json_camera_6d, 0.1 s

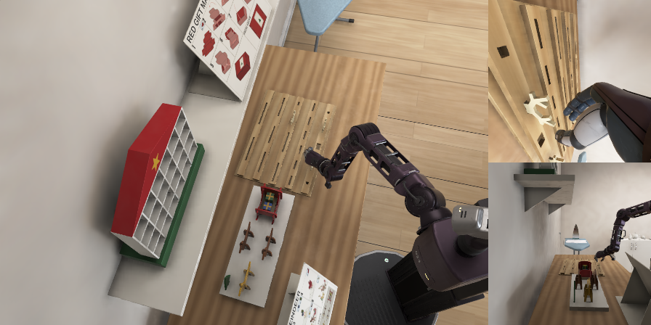R 309 -27 1873, 27 -32 91, -95 -25 20, 23, tips 13 21 105, 17 57 105, 4 57 105, -10 58 103, -23 59 92. Base. Camera 1794, -8 -42 -90
{"arm": {"position": [0.309, -0.027, 1.873], "rotation": [-0.164, 0.913, 0.373, -0.948, -0.251, 0.197], "gripper": 0.023, "thumb": [0.013, 0.021, 0.105], "index": [0.017, 0.057, 0.105], "middle": [0.004, 0.057, 0.105], "ring": [-0.010, 0.058, 0.103], "little": [-0.023, 0.059, 0.092]}, "base": [0.000, 0.000, 0.000]}

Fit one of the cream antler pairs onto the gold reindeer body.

{"arm": {"position": [0.310, -0.022, 1.884], "rotation": [-0.165, 0.913, 0.373, -0.948, -0.251, 0.197], "gripper": 0.023, "thumb": [0.013, 0.021, 0.105], "index": [0.017, 0.057, 0.105], "middle": [0.003, 0.057, 0.105], "ring": [-0.010, 0.059, 0.103], "little": [-0.023, 0.060, 0.092]}, "base": [0.000, 0.000, 0.000]}
